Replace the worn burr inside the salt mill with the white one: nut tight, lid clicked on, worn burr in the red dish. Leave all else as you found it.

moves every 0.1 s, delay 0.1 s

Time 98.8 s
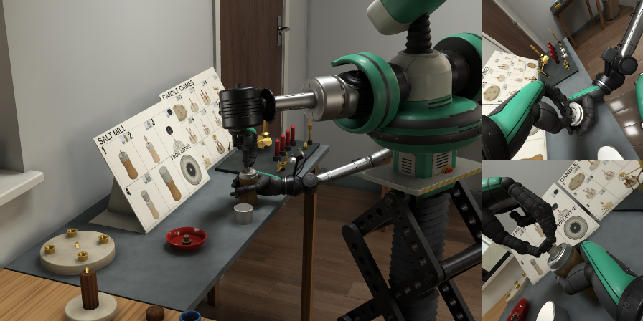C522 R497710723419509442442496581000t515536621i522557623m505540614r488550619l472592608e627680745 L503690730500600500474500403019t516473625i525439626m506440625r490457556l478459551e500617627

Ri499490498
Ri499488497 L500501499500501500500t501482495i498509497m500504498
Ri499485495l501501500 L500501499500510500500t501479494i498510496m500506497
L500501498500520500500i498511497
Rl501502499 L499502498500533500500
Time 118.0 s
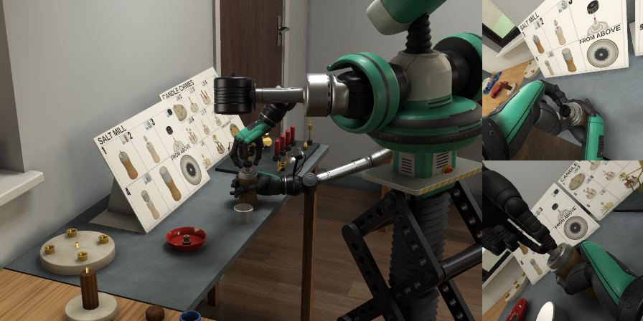C522 R497710723419510442442495581000t515536621i521558623m505540615r488550619l473596607e628680744 L503690729500600501597499525033t515477624i524430625m506430625r490459566l479461559e495619660

hold
L501500499
L501499499500500500500
hold
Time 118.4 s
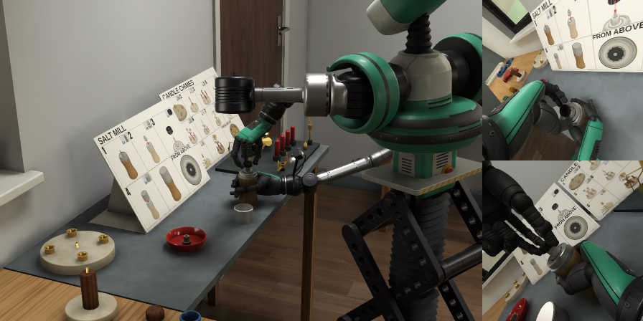C522 R497710723419510442442495581000t515536621i521558623m505540615r488550619l473596607e628680744 L503690729500600500590500543033t515477624i524430625m506430625r490459566l479461559e496620665

hold
L501500500500501500500t500499500m500501500
L500500500500502500500t500495500i500504500m500505500
L500500499500503500500t500495500
L500499499500504500500t500495500i500504500m500505500
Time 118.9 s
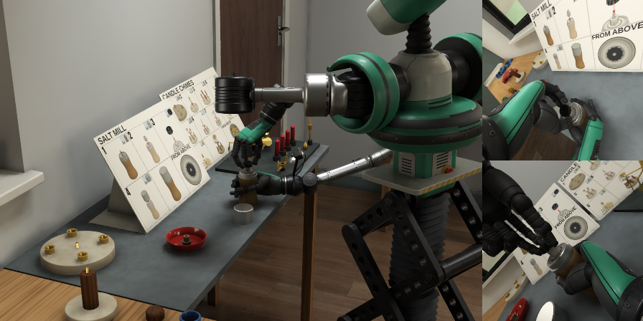C522 R497710723419510442442495581000t515536621i521558623m505540615r488550619l473596607e628680744 L503690729500600500591500542027t515474624i524432625m506433625r490459566l479461559e495620665

L500499500500505500500t500495500i500504500m500505500
L500500500500506500500i500504500m500505500
L501500500500509500500t500501499i500504500m500500499
L501500500500515500500t500496499i499500500m500503499
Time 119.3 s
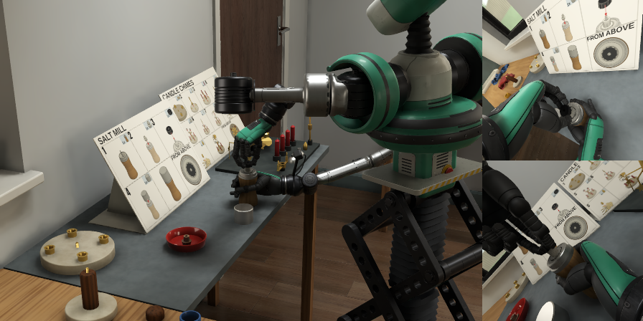C522 R497710723419510442442496581000t515536621i521558623m505540615r488550619l473596607e628680744 L503690729500600500594500534021t516472625i524436625m506436626r490459566l479461559e495620663

L500500499500530500500t500489497i499502499m500505498r500500499l500500499
L500499499500546500500t500485497i499504499m500507498r500500497l501500497e499492458
L500499499500553500500t500486496i500505498m500508497
L500499499501555500500t499485496i499506498m500509497r500500497l501500497
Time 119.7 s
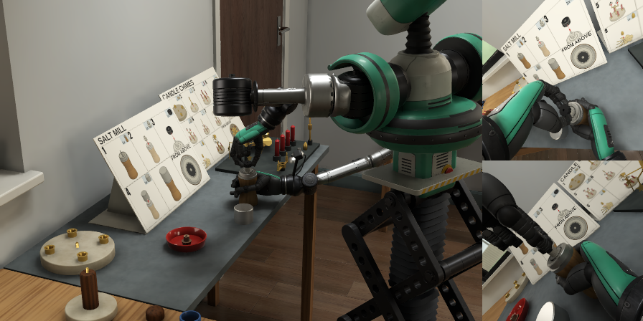C522 R497710723419510442442495581000t515536621i521558623m505540615r488550619l473596607e628680744 L503690729500600499599500483019t516470624i523436625m506436626r490459564l479461557e495618653

L500499500501556500500t499484495i499507498m500510496r500500497
L500499500501555500500t499483494l500500498
L500500500500550499500r500500497l500500498
Rm500497498r500498499l501502499 L500500500500544499500l500500498
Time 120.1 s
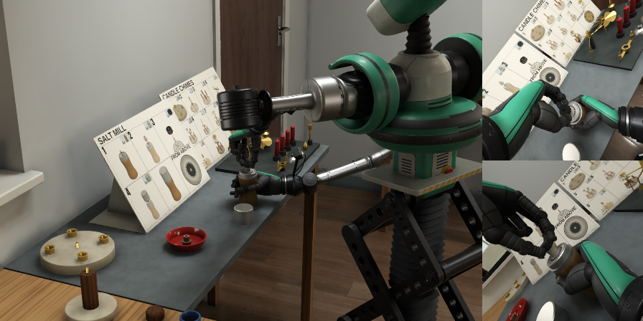C522 R497710723419510442442496581000t515536621i521558623m505540615r488550619l473596607e628681744 L503691728500600499556499417018t516470624i523437625m506437625r491460560l479461555e499619630

L500499500501541499500r499499497l500499498
Rt500529488i499485495m500496497r500497498l499497501 L500499500501539499500
L500500500501538499500e497494504
L500500500500538499500r500499499l500499499
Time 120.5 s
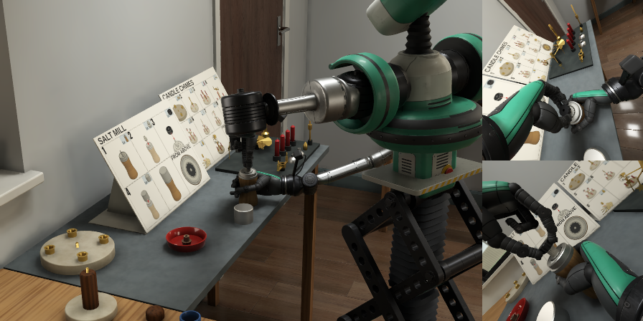C522 R497710723419510442442496581000t515536621i521558623m505539615r488549618l473594607e628681744 L503691728500600499500499400018t516470624i523437625m506437625r490459557l479460552e501619624

Rr500499500l500498501 L499499500500539499500
L500500500500540499500
L500500501500545499500t498483495m500509497r500499499l500499499e491504528
Ri500486496l501500500 L500500501500551499500
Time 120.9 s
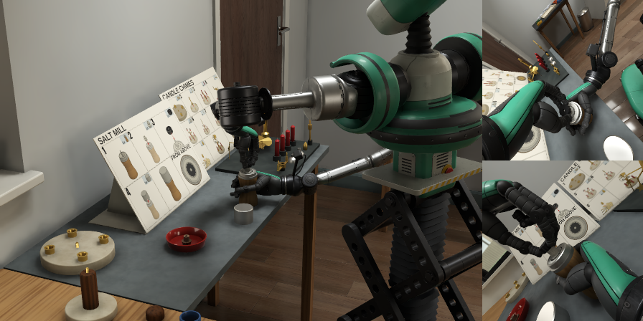C522 R497710723419510442442496581000t515535621i521558623m505539615r488549619l472592608e627680744 L503690729499600499445499416018t516470624i524437625m506437625r490458557l478459551e499617631

Ri500487496r500499500l501501500 L501500501500554499500
L501500501500555500500e493501549
L501500501500556500500
L500499500500556500500
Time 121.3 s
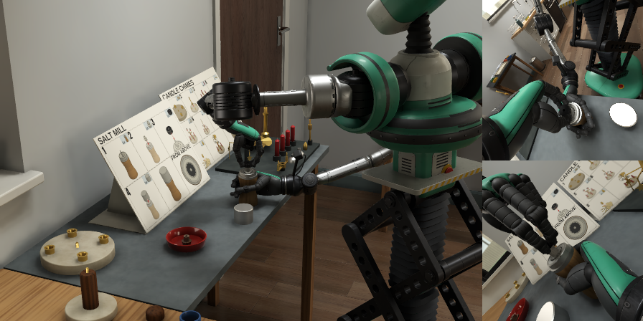C522 R497710723419510442442496581000t515535621i521558623m505539615r488550619l472592608e627680744 L503690729500600501402500481018t516470624i524437625m507437625r490457556l478458551e495619648

L500500500499556500500e503497549
Rt501529488i499486496m500497498l501501499 L500500500499556501500
L500499500499549501500e506493535
L501500500499538501500
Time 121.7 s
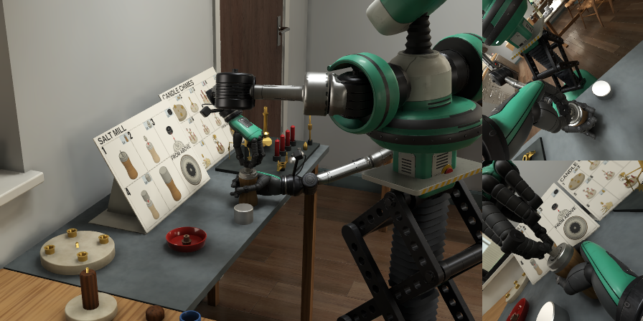C522 R497710724419510442442496581000t515535621i521559624m505539615r488550619l473592608e628681744 L503690729501600501419500558018t516470624i524437625m507437626r490457556l478458551e496618668

Ri499484494r500499500l501501500 L500500500499523501500
L500500499499510501500
Ri499486496l501503499
Rl501504498 L500500500t498486496i500505499m499509497
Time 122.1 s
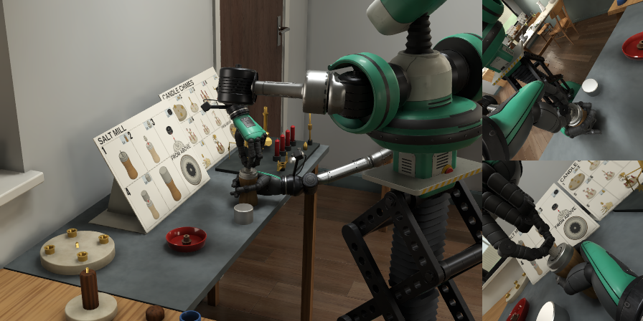C522 R497710723419510442442496581000t515535621i521557623m505539615r488551620l473593608e628680744 L503690729500600501438500579018t516470624i524437625m507436626r490457556l478458551e497617674

Rt501529487i499486495m500497497r501497498l499498501 Lt498489497i500503499m499507497
L501500500500498500500t499495499i500502500m500503499
L501500500500494500500t501500500i499500500m501500500
Rt500528488i499487496r500499500l500499500 L500500500500480501500t500501500i499499500m501500500
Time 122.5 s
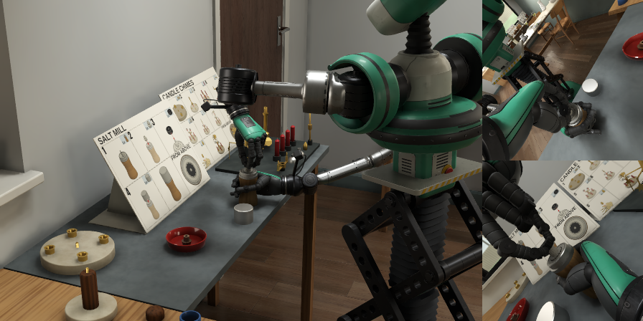C522 R497710723419510442442496581000t515536621i522557623m505540614r488550619l472593608e628680744 L503690729500600500437500577019t516470624i524436625m506435626r490457556l478458551e497617674

L500500500500463501500t500501500i499498500m500499500e496500479
Ri499489497l501499500 L500500499500452500500t500502500i500498500m500498500
Ri499487496m500497498l501499500 L500499499500449500500t500503500i500497500m500497500
Ri499485495 L500500499500448500500t500506500i500495500m500495500r500502503l500501501e496500458
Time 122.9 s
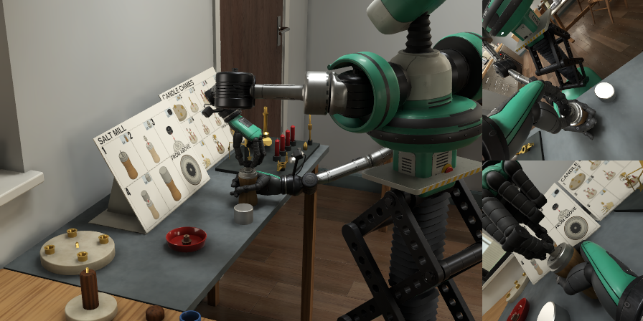C522 R497709723419510442441495581000t515536621i521558623m505540614r488550619l473592608e627680745 L503690729499600500405499532024t515473625i524434626m507433626r490457556l478458551e496618666

L500499499501448500500i500496500m500496499r500502506l501503503
L501499499501448500500t500502500r500502506l501502506
L500499499501448500500r500500503l501501504
L500499499501448500500r500500502e508497455
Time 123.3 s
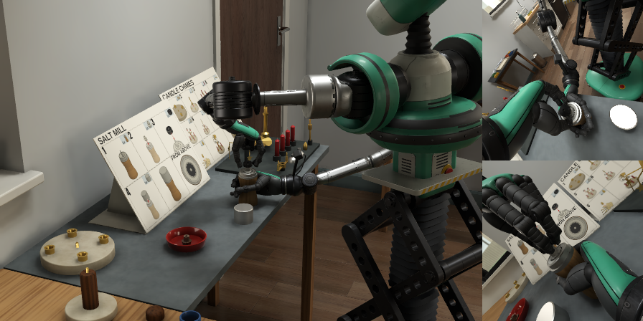C522 R497710723419510442442495581000t516536621i522558623m505539614r488550619l473591608e628681744 L503691729499600499410499457033t515478625i524429626m507429625r490460562l479460555e495618648

Rt501529488i498486495l500501500 L501499499501448500500m499501500r500500502l500500502
L501499500501452501500r500500502
L501499500500457501500r500500502l500500502
Ri500486496m500497499r500499500l501502499 L501498500501460501500r500500502l500500502
